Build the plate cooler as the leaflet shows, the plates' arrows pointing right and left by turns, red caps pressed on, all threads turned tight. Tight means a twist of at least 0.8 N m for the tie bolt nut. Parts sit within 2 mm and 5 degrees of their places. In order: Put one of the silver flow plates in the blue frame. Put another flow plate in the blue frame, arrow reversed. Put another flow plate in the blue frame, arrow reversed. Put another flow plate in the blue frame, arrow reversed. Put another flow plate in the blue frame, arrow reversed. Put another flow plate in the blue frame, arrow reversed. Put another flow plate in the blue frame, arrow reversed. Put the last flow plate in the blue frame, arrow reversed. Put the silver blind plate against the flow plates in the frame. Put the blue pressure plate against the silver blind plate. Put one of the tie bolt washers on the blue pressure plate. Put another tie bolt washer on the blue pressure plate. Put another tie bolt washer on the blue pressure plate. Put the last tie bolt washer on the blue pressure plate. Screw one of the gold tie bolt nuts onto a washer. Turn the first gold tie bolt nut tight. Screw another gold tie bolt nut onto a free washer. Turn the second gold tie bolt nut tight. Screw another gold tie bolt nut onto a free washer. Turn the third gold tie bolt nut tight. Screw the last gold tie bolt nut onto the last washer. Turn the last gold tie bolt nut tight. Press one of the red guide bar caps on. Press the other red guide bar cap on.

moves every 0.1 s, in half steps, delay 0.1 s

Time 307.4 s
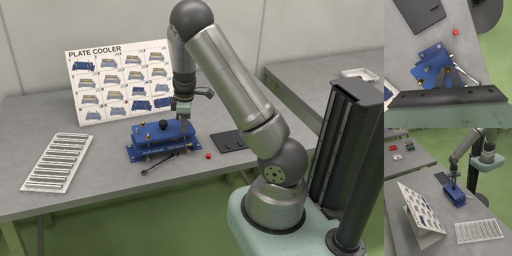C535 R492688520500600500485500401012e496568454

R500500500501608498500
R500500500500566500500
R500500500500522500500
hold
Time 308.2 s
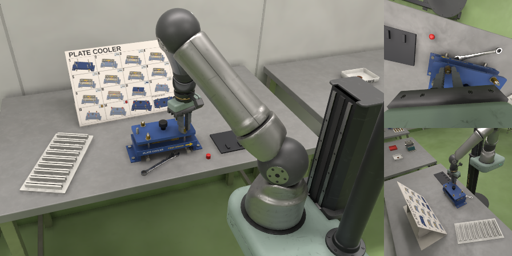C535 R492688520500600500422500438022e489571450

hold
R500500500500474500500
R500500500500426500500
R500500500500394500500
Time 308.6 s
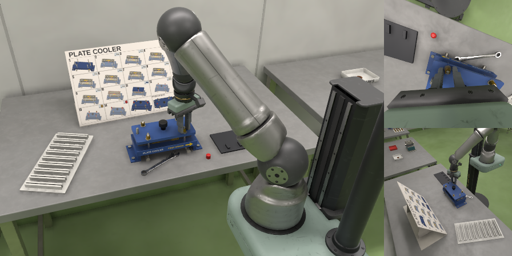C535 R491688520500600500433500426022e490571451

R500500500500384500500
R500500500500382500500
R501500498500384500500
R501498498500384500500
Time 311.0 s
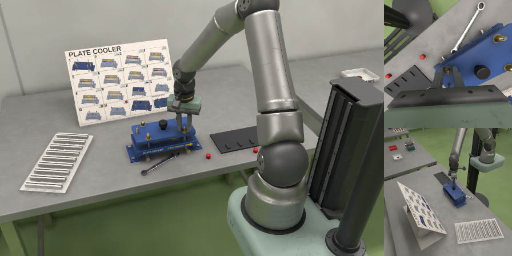C535 R492688520500600500400500508022e537563477

R500500500500384500500
R500500500499410502500
R500500500499458502500
R500500500500490500500
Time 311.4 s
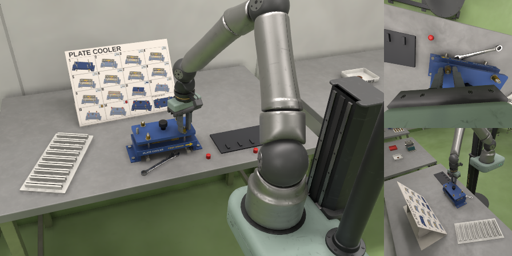C535 R492687520500600500421500439022e545566481

hold
hold
R500500500500500500478
R500500500
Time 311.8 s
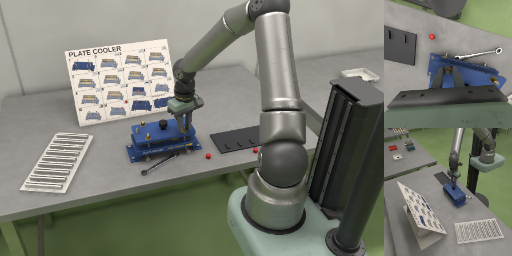C535 R492687520500600500422500438022e545566481

hold
hold
R500500500500528500500
R500500500500576500500e481492488
R500500500500606500500
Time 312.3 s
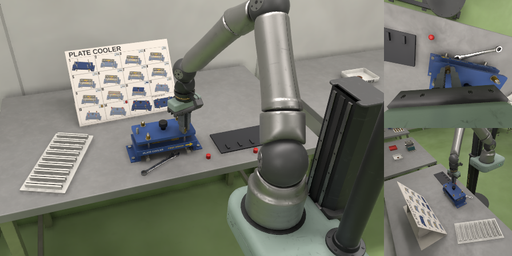C535 R492687520500600500417500445012e544566481

R500500500500614500500
R500500500500616500500
R500500500500616500500
R500500500500616500500
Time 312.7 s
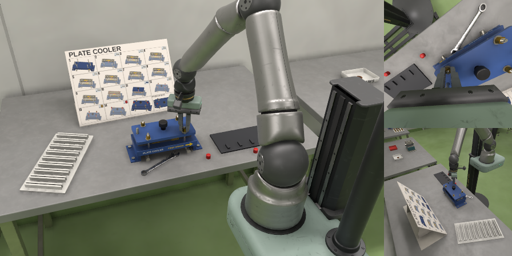C535 R492687520500600500404500526012e537563477

R500500500500618500500
R500500500500616500500
R500500500500616500500
R500500500500616500500
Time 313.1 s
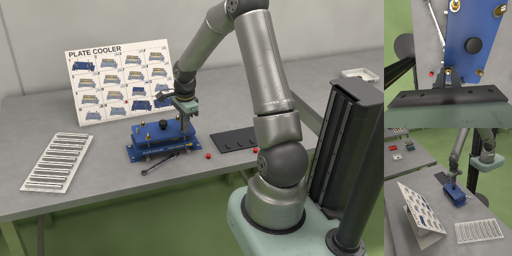C535 R492687520500600500460500592012e529561472

R500500500500616500500
R500500500500616500500
R500500500500616500500
R500500500500616500500e470502484
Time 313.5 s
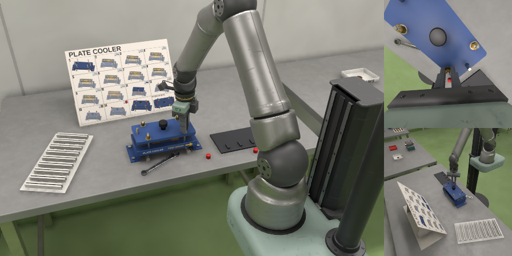C535 R492687520500600500547500588012e521561467

R500500500500616500500
R500500500500616500500
R500500500501618498500
R500500500500618500500
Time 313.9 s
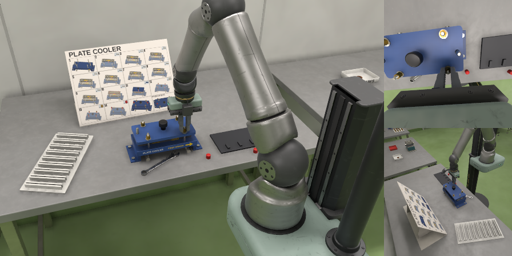C535 R492688519500600500598500519012e514561463

R500500500500616500500
R500500500500616500500
R500500500500616500500
R500500500500616500500e468512483
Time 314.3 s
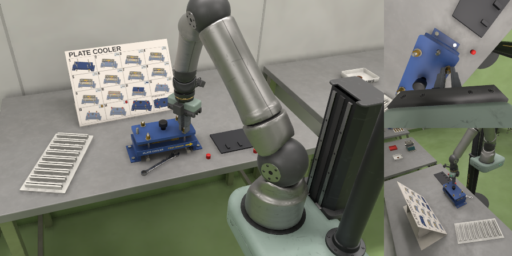C535 R492688519500600500575500434012e505563459

R500500500500616500500
R500500500500616500500
R500500500501616498500
R500500500500616500500
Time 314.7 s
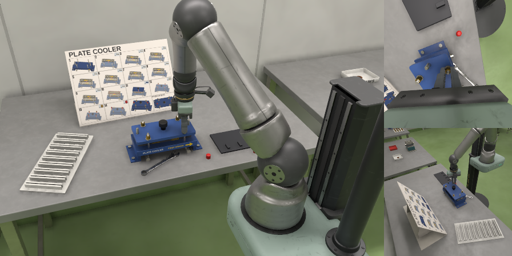C535 R492688520500600500496500400012e497566454

R500500500500616500500
R500500500500590500500
R500500500500542500500
hold
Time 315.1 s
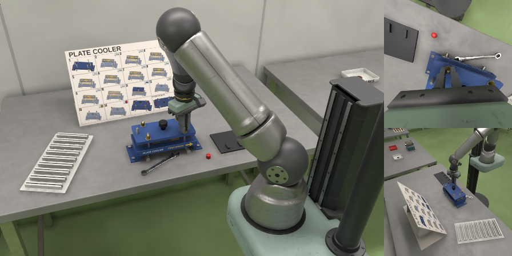C535 R492688520500600500424500435012e489571450

hold
R500500500500500500510
hold
R500500500500490500500
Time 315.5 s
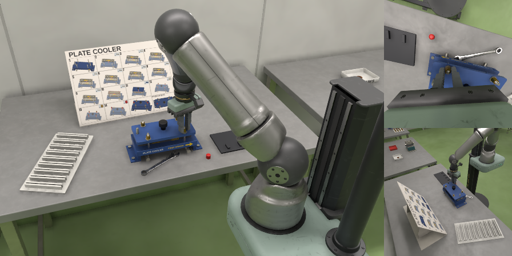C535 R492688520500600500421500438022e489572450

R501500498500450500500
R501500498500406500500
R502500501500386500500
R500500500500384500500
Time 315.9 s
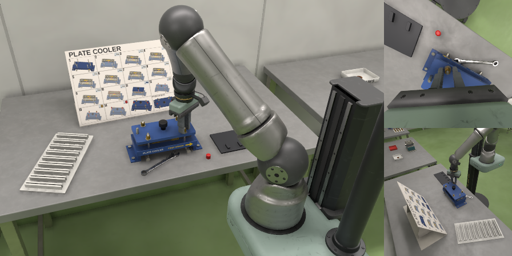C535 R492688519500600500450500413022e492569452

R500500500500384500500
R500500500500384500500e545482524
R500500500498384499500
R500498500500384500500
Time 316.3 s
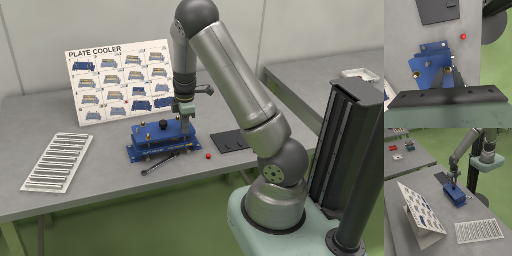C535 R492688519500600500536500407022e501565456

R500500500500384500500
R502500501500384500500
R500500500498382499500
R500500500498384499500
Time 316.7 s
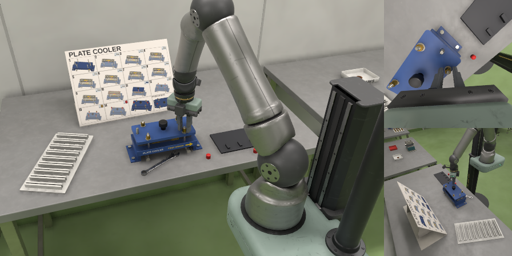C535 R492688520500600500595500470022e509562461

R500500500499384502500
R500500500499384502500
R500500500500384500500
R500500500500384500500
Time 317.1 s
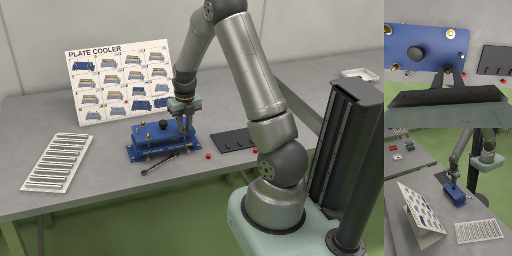C535 R492688520500600500583500556022e517561465

R502500501500384500500
R500500500500384500500
R500500500500384500500
R500500500500384500500e540504524
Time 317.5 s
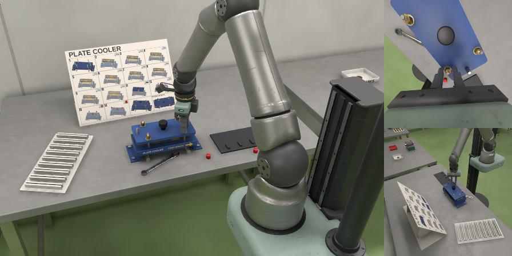C535 R492688520500600500508500600022e524561469

R501500498498384499500
R500500500500384500500
R500500500500382500500
R500500500500384500500
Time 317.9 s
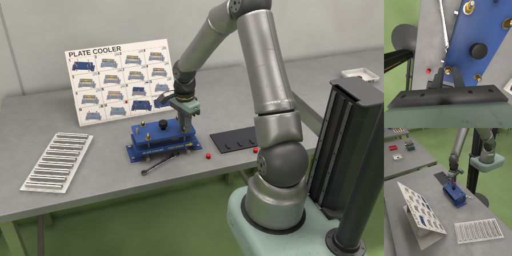C535 R492688520500600500427500568022e533562474

R500502500499384502500
R500502500499384502500
R500500500500384500500
R500500500500392500500
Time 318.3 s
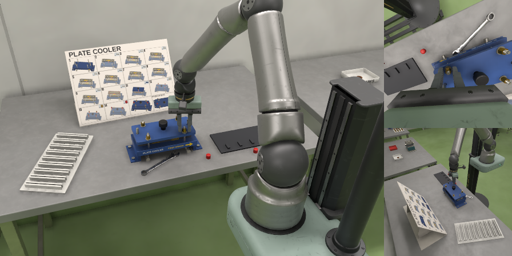C535 R492688520500600500401500485022e541565479

R500500500500434500500
R500500500500478500500
hold
hold
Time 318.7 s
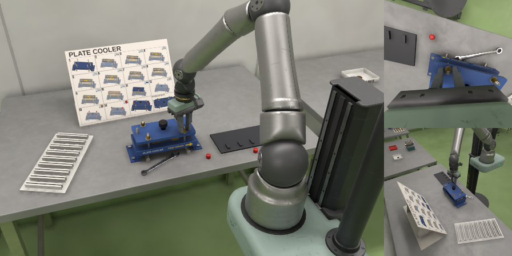C535 R492688520500600500422500438022e545566481

R502500501500502500478
hold
hold
hold
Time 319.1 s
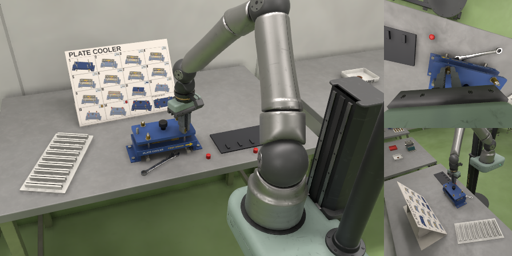C535 R492688519500600500422500438012e545566481

R500500500500508500500
R500500500500550500500
R500500500500594500500
R500500500500612500500
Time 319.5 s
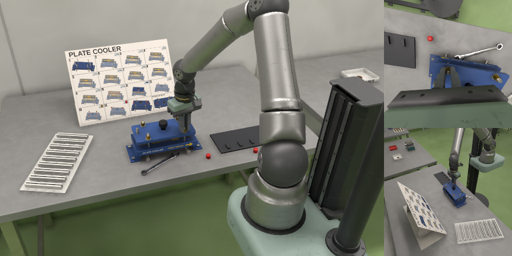C535 R492688519500600500412500452012e543566481

R500500500500616500500
R500500500500616500500e469490481
R502500501500616500500
R502500501500616500500
